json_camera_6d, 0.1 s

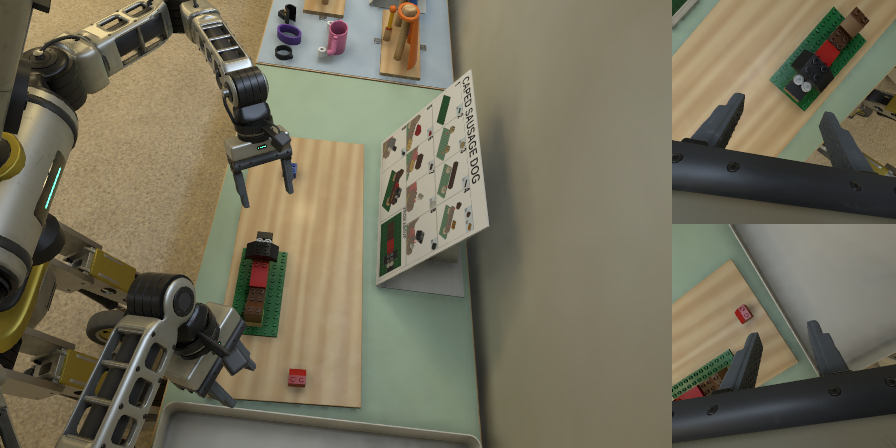R -144 229 734, 29 67 68, -40 73 -55, 48. L -132 -59 970, 9 83 54, -89 32 -33, 80. Base. Camera 947, 11 -56 -82
{"right": {"position": [-0.144, 0.229, 0.734], "rotation": [0.870, 0.112, -0.480, -0.399, 0.730, -0.555], "gripper": 0.048}, "left": {"position": [-0.132, -0.059, 0.970], "rotation": [0.447, 0.454, -0.771, -0.890, 0.316, -0.330], "gripper": 0.080}, "base": [0.000, 0.000, 0.000]}

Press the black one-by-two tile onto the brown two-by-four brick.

{"done": true}
